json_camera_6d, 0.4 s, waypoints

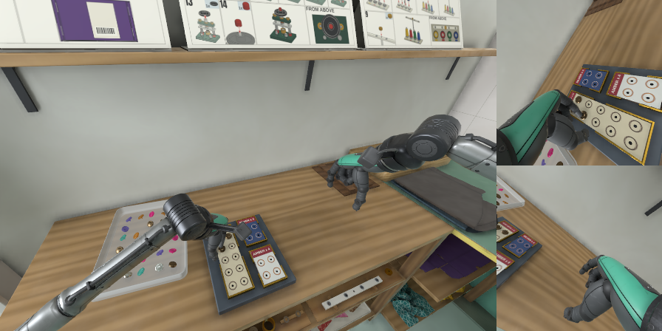R 237 70 489, -1 84 54, -36 -51 78, 49, tips 15 3 125, 15 91 125, 6 43 74, -10 40 66, -22 39 60. L -80 221 514, -4 90 44, -23 42 -88, 14, tips 15 -26 124, 15 -68 126, 6 -43 74, -10 -40 65, -22 -39 59. Base. Head -6 26. Camera 521, 1 -84 -54
{"right": {"position": [0.237, 0.070, 0.489], "rotation": [-0.933, 0.192, -0.306, -0.361, -0.507, 0.783], "gripper": 0.049, "thumb": [0.015, 0.003, 0.125], "index": [0.015, 0.091, 0.125], "middle": [0.006, 0.043, 0.074], "ring": [-0.010, 0.040, 0.066], "little": [-0.022, 0.039, 0.060]}, "left": {"position": [-0.080, 0.221, 0.514], "rotation": [0.973, 0.136, -0.189, -0.229, 0.421, -0.878], "gripper": 0.014, "thumb": [0.015, -0.026, 0.124], "index": [0.015, -0.068, 0.126], "middle": [0.006, -0.043, 0.074], "ring": [-0.010, -0.040, 0.065], "little": [-0.022, -0.039, 0.059]}, "base": [0.000, 0.000, 0.000], "head": [-0.105, 0.455]}

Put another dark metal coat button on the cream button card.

{"right": {"position": [0.237, 0.069, 0.488], "rotation": [-0.933, 0.192, -0.305, -0.361, -0.508, 0.782], "gripper": 0.050, "thumb": [0.015, 0.003, 0.125], "index": [0.015, 0.091, 0.125], "middle": [0.006, 0.043, 0.073], "ring": [-0.010, 0.040, 0.065], "little": [-0.021, 0.039, 0.060]}, "left": {"position": [-0.146, 0.191, 0.537], "rotation": [0.981, -0.086, 0.175, 0.195, 0.484, -0.853], "gripper": 0.013, "thumb": [0.015, -0.026, 0.124], "index": [0.015, -0.067, 0.125], "middle": [0.006, -0.043, 0.074], "ring": [-0.010, -0.040, 0.066], "little": [-0.021, -0.039, 0.060]}, "base": [0.000, 0.000, 0.000], "head": [-0.105, 0.455]}
